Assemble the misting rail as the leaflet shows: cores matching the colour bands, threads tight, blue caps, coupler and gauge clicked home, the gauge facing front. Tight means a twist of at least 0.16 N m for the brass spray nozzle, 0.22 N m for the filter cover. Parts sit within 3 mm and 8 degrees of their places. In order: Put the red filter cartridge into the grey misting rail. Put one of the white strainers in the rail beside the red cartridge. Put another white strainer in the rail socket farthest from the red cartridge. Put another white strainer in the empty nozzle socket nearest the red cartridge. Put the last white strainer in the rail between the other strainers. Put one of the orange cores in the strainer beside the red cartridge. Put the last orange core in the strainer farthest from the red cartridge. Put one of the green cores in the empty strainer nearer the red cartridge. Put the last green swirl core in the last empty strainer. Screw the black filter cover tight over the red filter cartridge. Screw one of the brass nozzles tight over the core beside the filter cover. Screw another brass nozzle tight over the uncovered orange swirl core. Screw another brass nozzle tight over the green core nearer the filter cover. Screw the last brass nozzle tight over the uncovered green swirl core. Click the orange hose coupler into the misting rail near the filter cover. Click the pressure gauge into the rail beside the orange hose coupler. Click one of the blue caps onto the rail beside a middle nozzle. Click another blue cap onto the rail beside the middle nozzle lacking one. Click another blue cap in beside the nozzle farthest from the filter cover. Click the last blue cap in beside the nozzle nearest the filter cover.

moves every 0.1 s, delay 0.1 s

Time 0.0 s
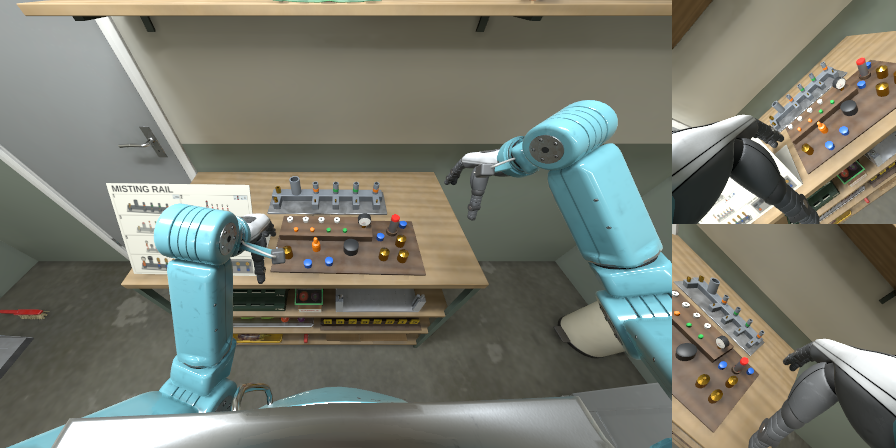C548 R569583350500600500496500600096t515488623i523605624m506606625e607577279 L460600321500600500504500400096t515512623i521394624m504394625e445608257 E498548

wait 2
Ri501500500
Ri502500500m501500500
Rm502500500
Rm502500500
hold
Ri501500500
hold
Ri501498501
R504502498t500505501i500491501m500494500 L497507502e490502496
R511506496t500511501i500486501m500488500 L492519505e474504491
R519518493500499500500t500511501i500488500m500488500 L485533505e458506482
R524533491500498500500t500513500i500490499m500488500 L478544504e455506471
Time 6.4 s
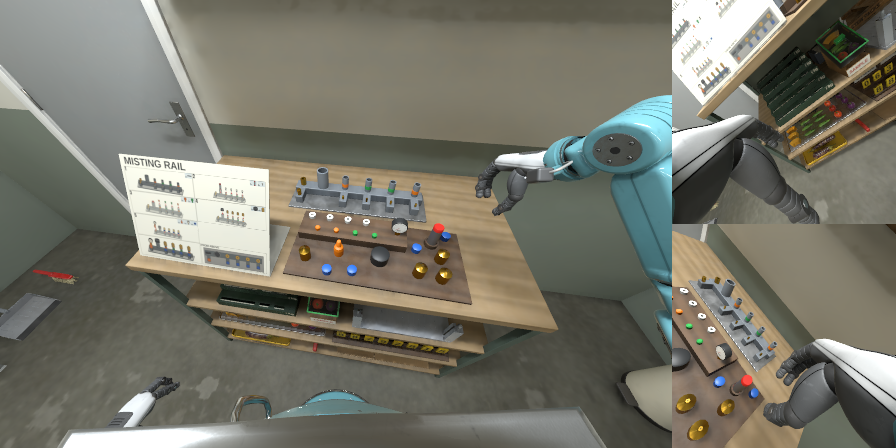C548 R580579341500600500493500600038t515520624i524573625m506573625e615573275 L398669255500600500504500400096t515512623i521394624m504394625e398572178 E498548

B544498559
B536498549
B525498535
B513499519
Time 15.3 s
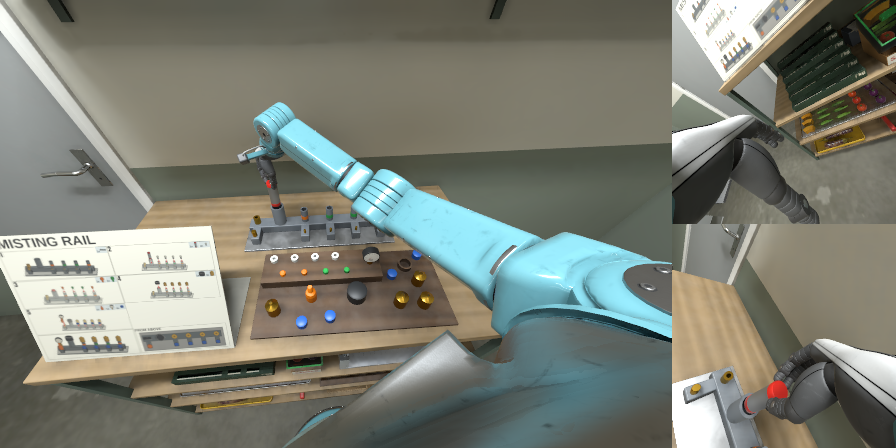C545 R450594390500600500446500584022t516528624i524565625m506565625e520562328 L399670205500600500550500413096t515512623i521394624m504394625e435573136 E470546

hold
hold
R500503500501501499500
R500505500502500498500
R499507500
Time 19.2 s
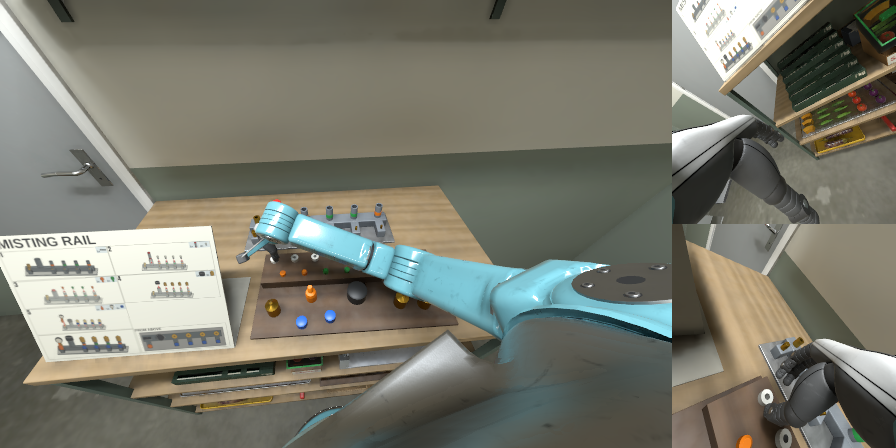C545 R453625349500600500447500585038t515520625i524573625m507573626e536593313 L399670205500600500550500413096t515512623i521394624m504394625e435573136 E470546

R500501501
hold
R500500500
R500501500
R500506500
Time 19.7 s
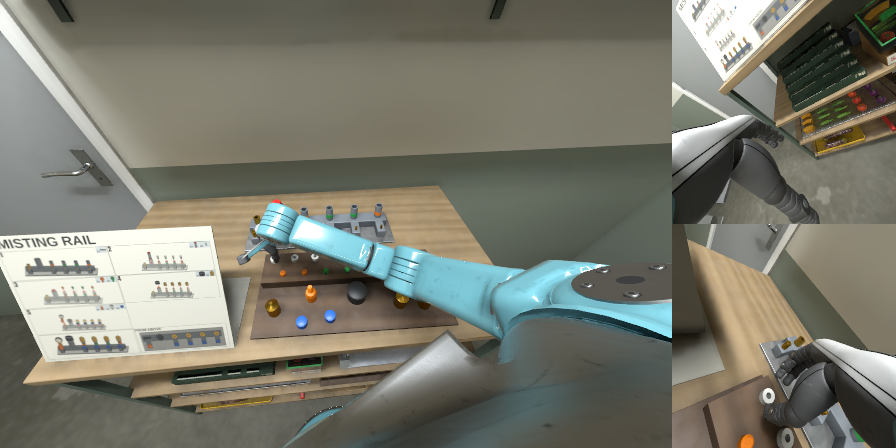C545 R453626349500600500447500585038t515520625i524573625m507573626e536593312 L399670205500600500550500413096t515512623i521394624m504394625e435573136 E470546

R500511500
R500513500
R500511500
R500509500
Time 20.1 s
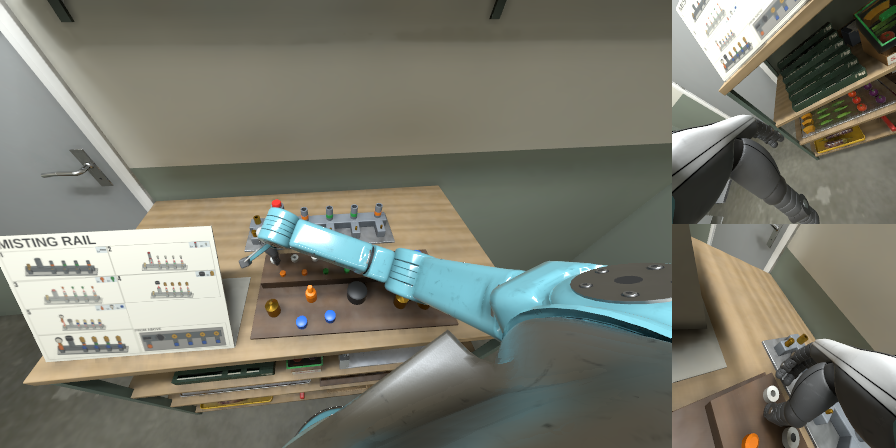C545 R453629349500600500447500585038t515520625i524573625m507573626e536594311 L399670205500600500550500413096t515512623i521394624m504394625e435573136 E470546

R500507500
hold
hold
hold
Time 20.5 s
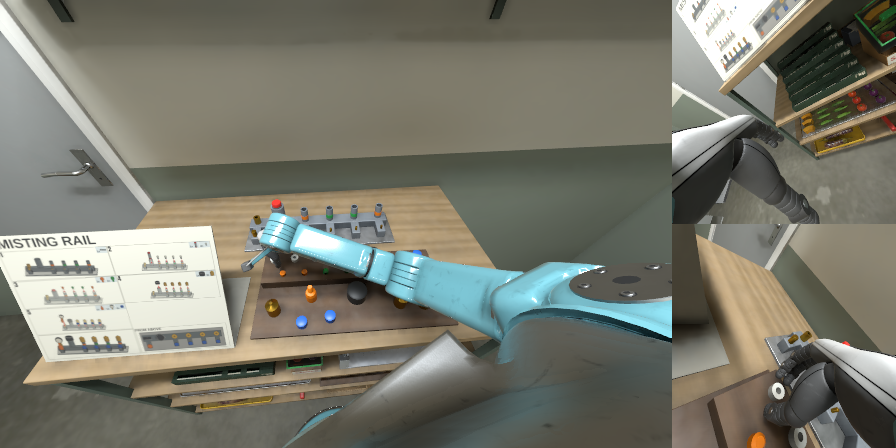C545 R453632349500600500447500585038t515520625i524573625m507573626e536595311 L399670205500600500550500413096t515512623i521394624m504394625e435573137 E470546

Rt500506500i500495500m500494500
R500501500
Ri500495500m500494500
Rt500505500i500495500m500494500
R500501500t500505500i500495500m500494500
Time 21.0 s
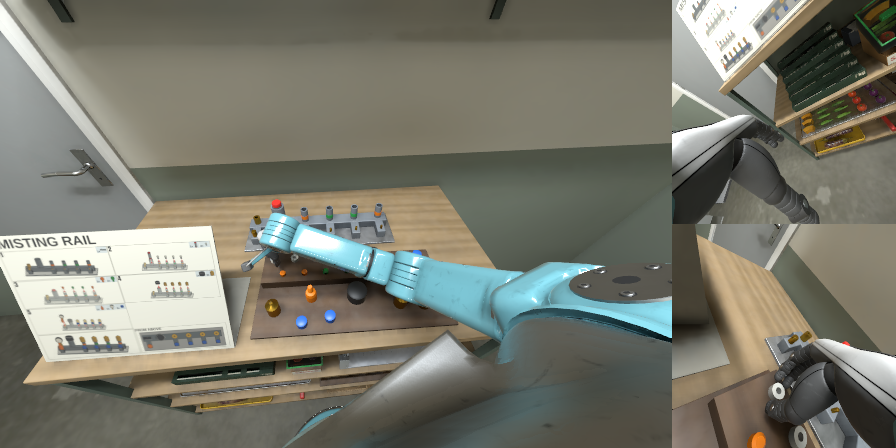C545 R453632349500600500447500585028t515525625i524568625m507567626e536595311 L399670205500600500550500413096t515512623i521394624m504394625e435573137 E470546

Rt500506500i500495500m500494500
Rt500506500i500494500m500494500
Rt500506500i500494500m500494500
Rt501507499i500494500m500499499
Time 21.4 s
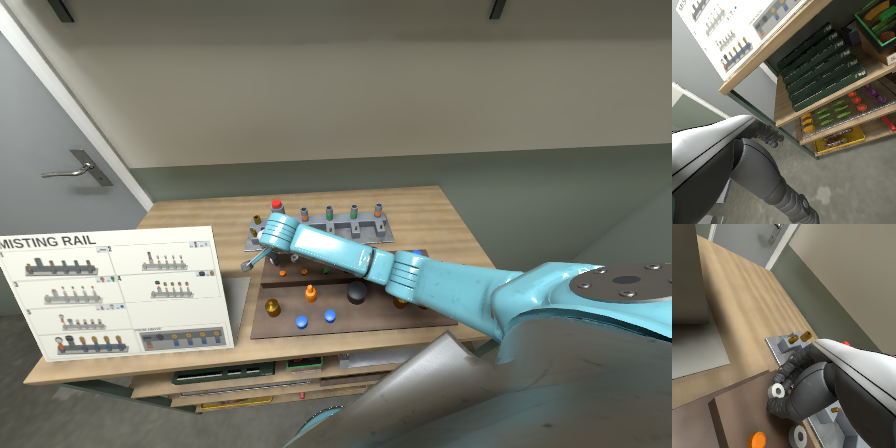C545 R453632349500600500447500584017t515529625i524561626m507561626e536595311 L399670205500600500550500413096t515512623i521394624m504394625e435573137 E470546

Rt500502499i500494500
Rt501508498i499497499m500495498
R500500500t501513496i498495497m499492497
R500491500t502518495i498494497m499490497
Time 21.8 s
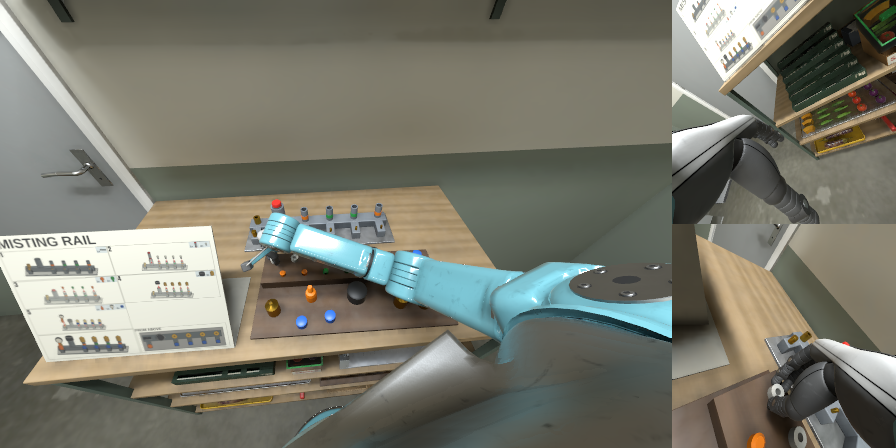C545 R453632349500600500447500585014t514530625i525559626m507560626e536595311 L399670205500600500550500413096t515512623i521394624m504394625e435573137 E470546

R500479500t502515496m499492497
R502469504m500493497e499489511
R504465509e500486515
R509463521
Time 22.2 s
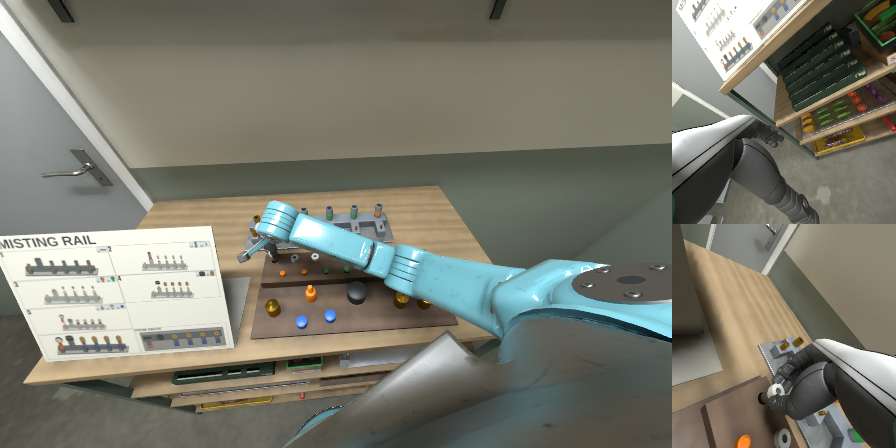C545 R453623351500600500447500585013t515531625i524559626m506559626e536593313 L399670205500600500550500413096t515512623i521394624m504394625e435573137 E470546

R514464533
R519468542
R521474546
R521480548t501515495m500493497
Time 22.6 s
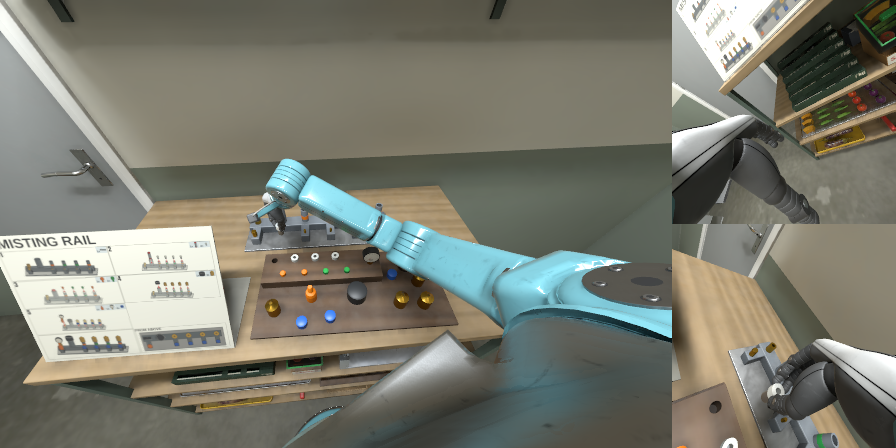C545 R460609365500600500446500584013t515531625i524559625m506559626e538585321 L399670205500600500550500413096t515512623i521394624m504394625e435573136 E470546

R521486549t501516495i498492497m500492497
R522495549
R520503545
R515512532
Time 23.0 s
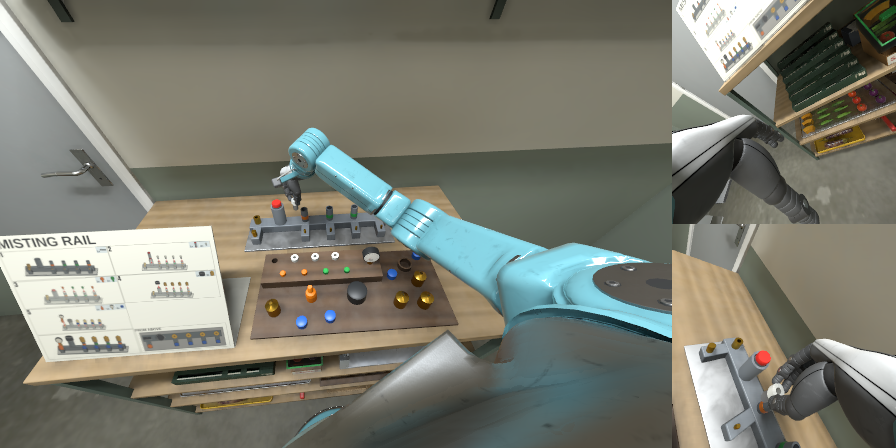C545 R468604385500600499446501584012t514532624i524559625m507559626e540577327 L399670205500600500550500413096t515512623i521394624m504394625e435573136 E470546

R508518517
R503516507
R500509502
R499504500
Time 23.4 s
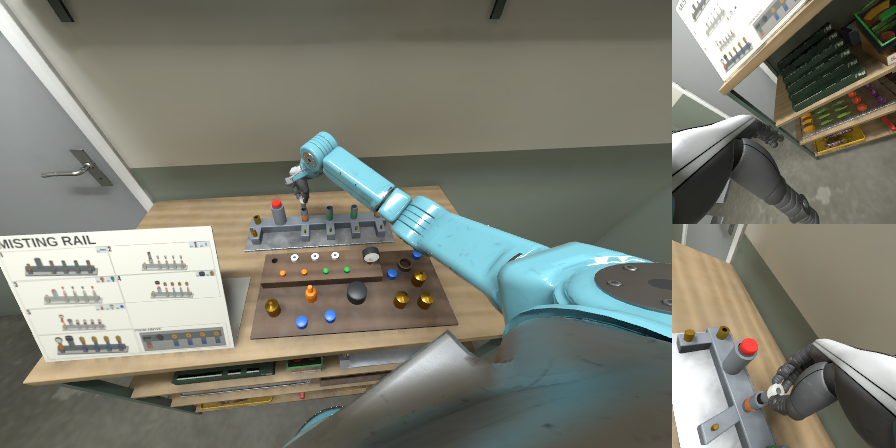C545 R472610392500600500447500584012t514532624i524559625m507559626e540576327 L399670205500600500550500413096t515512623i521394624m504394625e435573136 E470546

hold
hold
hold
R500502499502500499500
R499505499504500498500
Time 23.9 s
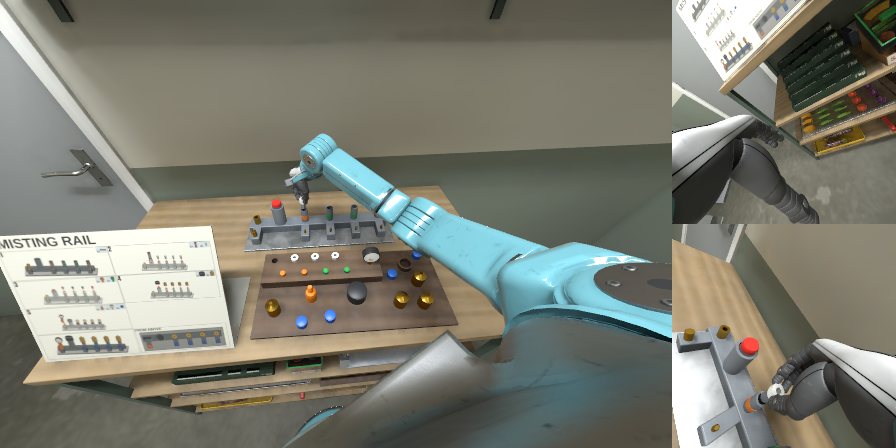C545 R471611392500600500447500584012t514532624i524559625m507559626e540577327 L399670205500600500550500413096t515512623i521394624m504394625e435573136 E470546

R499508500504500499500
R500510500
R501511500
R500511500
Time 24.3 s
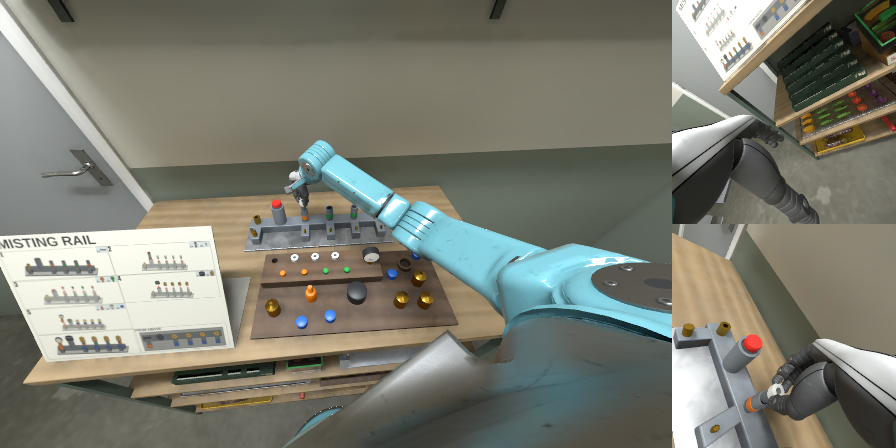C545 R471614392501600505446497584012t514532624i524559625m507559626e541579326 L399670205500600500550500413096t515512623i521394624m504394625e435573137 E470546

R499510500
R500509500
R500508500
R500505500
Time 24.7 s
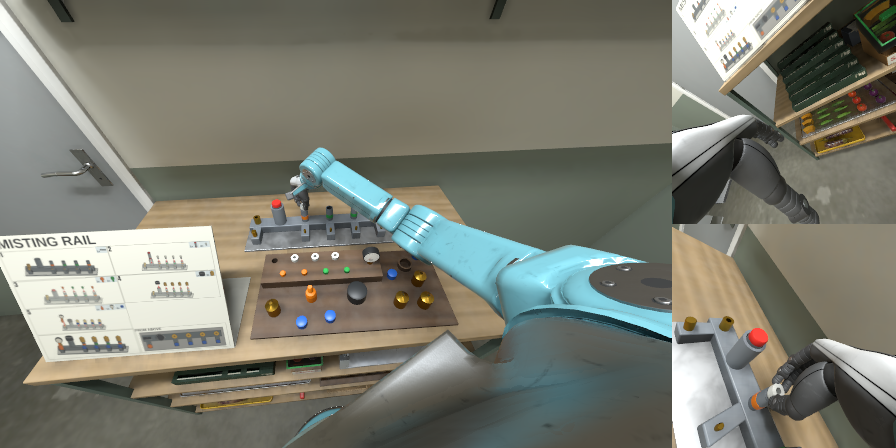C545 R471618392501600505446497584012t514532624i524559625m507559626e541580325 L399670205500600500550500413096t515512623i521394624m504394625e435573137 E470546

R500502500
hold
hold
Rt501508498i499496499m500495498
Rt499500500i500499500m500499500
